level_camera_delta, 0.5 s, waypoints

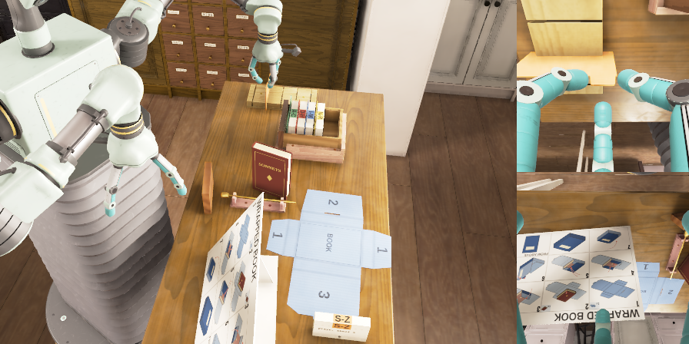R -236 750 686, 0 100 0, 61 0 79, 142, tips 0 -82 147, 71 41 147, -71 41 147. L 26 977 1355, 0 100 0, 37 0 -93, 31, tips 0 24 147, 21 -12 147, -20 -12 147. Base. Camera 1098, 0 72 69, 100 0 0

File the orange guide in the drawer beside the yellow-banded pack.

R500500500500500500500 L501521501500499500501t500501500i500500500m500500500 B500500500
